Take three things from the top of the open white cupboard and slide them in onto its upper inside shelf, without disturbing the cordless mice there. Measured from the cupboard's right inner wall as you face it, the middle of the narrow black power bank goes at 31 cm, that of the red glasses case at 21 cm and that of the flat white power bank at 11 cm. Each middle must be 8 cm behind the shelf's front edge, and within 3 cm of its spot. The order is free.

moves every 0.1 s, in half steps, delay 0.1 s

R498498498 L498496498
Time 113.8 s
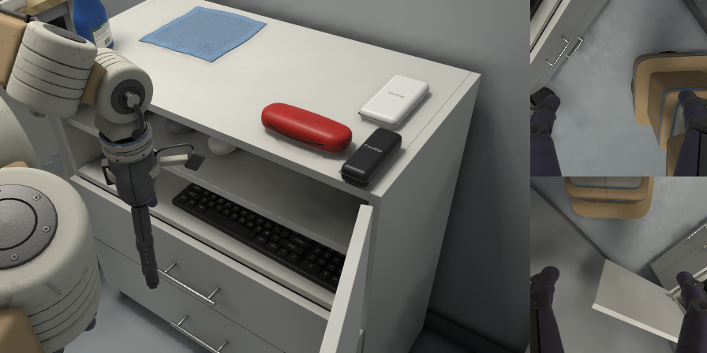C540 R456602307500600500484500599126t500426646i500574647e447562250 L453634382500600499516499401126t500575646i500426647e399563400

R498494496 L498494498
R496486496e500492502 L498486498e497482492
R496474496e498478502 L498472498e493466487
R496464498e496468504 L498462496500500498500e490454485
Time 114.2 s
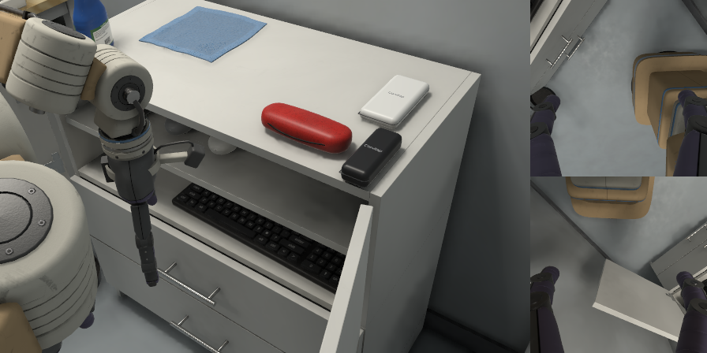C540 R455599307500600500484500599126t500426646i500574647e446560250 L453631382500600499516499401126t500575646i500426647e398560398

R498456498500500498500e496466504 L498454498e492448483
R498446498e498464504 L498444498e492444479
R498448496e500466504 L498448498e494446482
R498450496e500464504 L498450498e497448486
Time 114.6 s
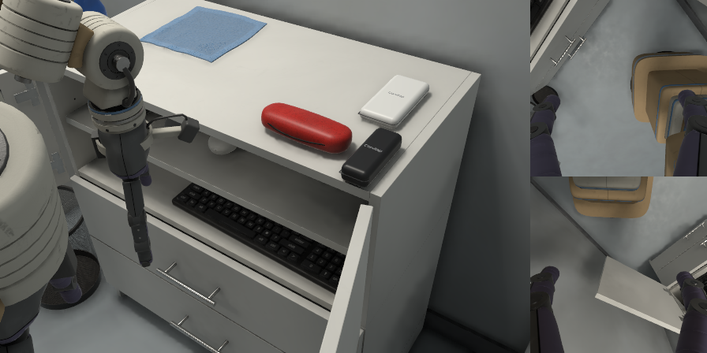C540 R455589307501600500484500599126t500426646i500574647e445552250 L452621382501600499516499401126t500575646i500426647e395548394

R498454498e498462504 L498452498e499450488
R498456498e498462502 L498454498e501452490
R500456498e498462502 L500454498e501454492
R500456498e498462502 L500456498e501454494
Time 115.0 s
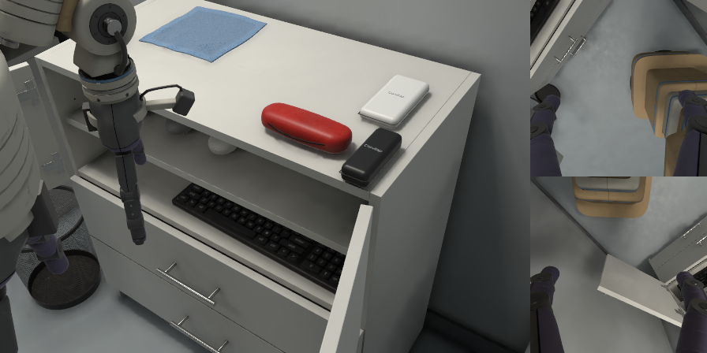C540 R455579307501600500484500599126t500426646i500574647e444543250 L453612382500600499516499401126t500575646i500426647e395538392

R498456496e498462502 L498456498e504456498
R498456496e496460500 L498456498e504458500
R500454498e494458501 L500454496e506458499
R500456498e494458501 L498456496e506460499
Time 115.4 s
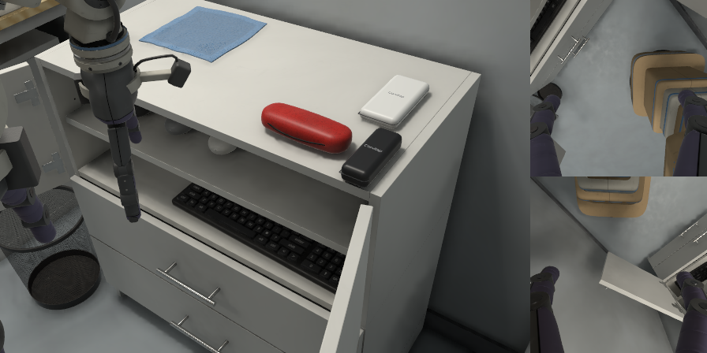C540 R455570307501600500484500599126t500426646i500574647e442534250 L453603382501600499516499401126t500575646i500426647e395528391

R498458496e494458499 L498456498e506460501
R498458496502500500500e494458499 L498456498e506460501
R500460498e496462500 L500458498e506462499
R500458498e496462502 L500458498e506460499
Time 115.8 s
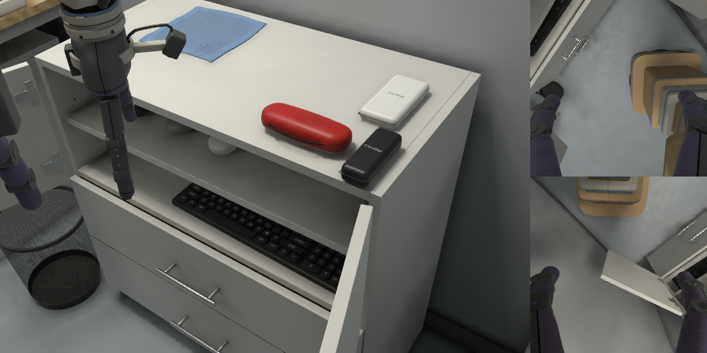C540 R455561307501600500484500599126t500426646i500574647e441525250 L453594382500600499516499401126t500575646i500426647e395520391

R498460498e494460503 L498460498e506460501
R498458496500500500500e492456501 L498458498e508460501
R498464496e492458499 L500462496e508462503
R500472496e492460499 L500470496e511466505
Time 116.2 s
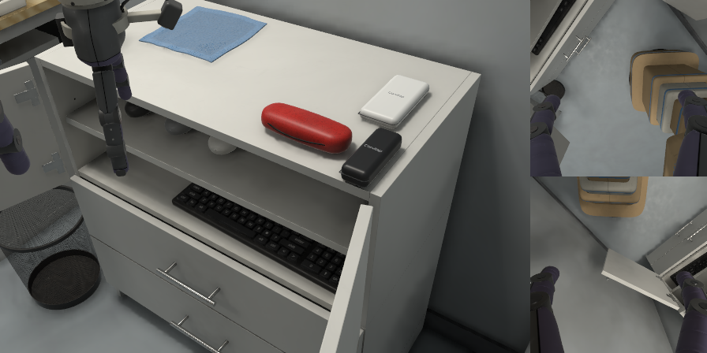C540 R455553307500600500484500599126t500426646i500574647e439515249 L453586382500600499516499401126t500575646i500426647e395511391

R500484498e498476500 L498484498e509480505
Re502496502 L498494498e506494501
Le506502497
R498496496500500500500
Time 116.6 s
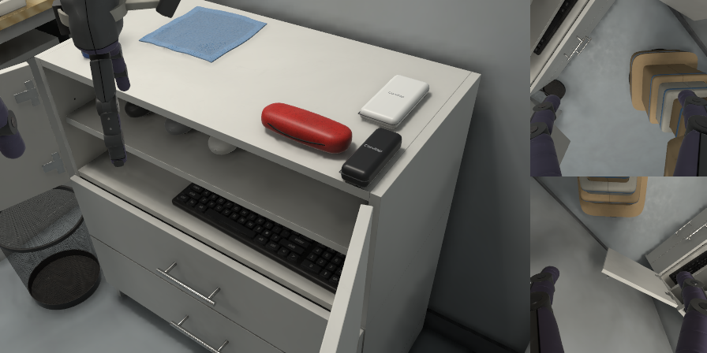C540 R456552307500600500484500599126t500426646i500574647e438512249 L453585382500600499516499401126t500575646i500426647e396509392

hold
hold
L498496500
L501496508502498498500
L506496523501494490500
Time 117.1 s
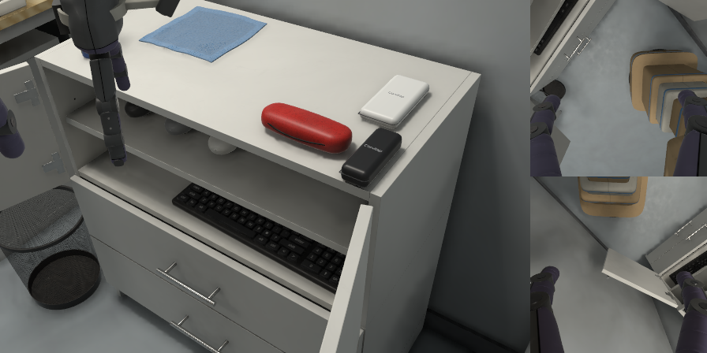C540 R456552307500600500484500599126t500426646i500574647e438512249 L453585382501600499516499401126t500575646i500426647e395509392

R498498496 L514498543502488482500
L518498565501482474500
L520502582503478468500
L521508594504474461500e447546553
